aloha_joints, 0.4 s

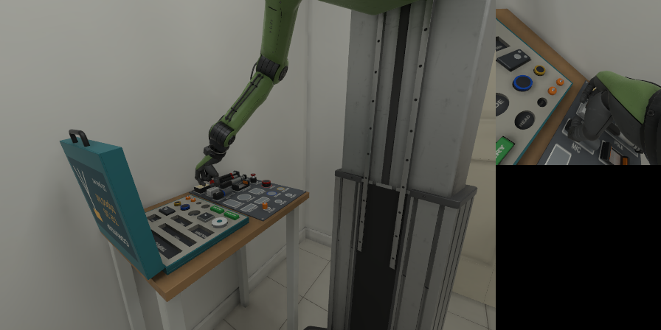R joints -41 43 87 -46 98, 161 -511 856, -7 6 -100, 35 -93 -9, 19, tips 17 23 107, 17 71 108, 6 44 75, -10 40 66. Torso joints 931. Base. Camera 460 237 1159, -52 -81 -27, -83 55 -6
[-0.712, 0.757, 1.527, -0.794, 1.705, 0.20, 0.017, 0.023, 0.107, 0.017, 0.071, 0.108, 0.006, 0.044, 0.075, -0.010, 0.040, 0.066, 0.931, 0.000, 0.000, 0.000]

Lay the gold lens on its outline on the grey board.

[-0.577, 0.746, 1.434, -0.628, 1.396, 0.20, 0.017, 0.024, 0.106, 0.016, 0.071, 0.107, 0.006, 0.044, 0.075, -0.010, 0.040, 0.066, 0.931, 0.000, 0.000, 0.000]
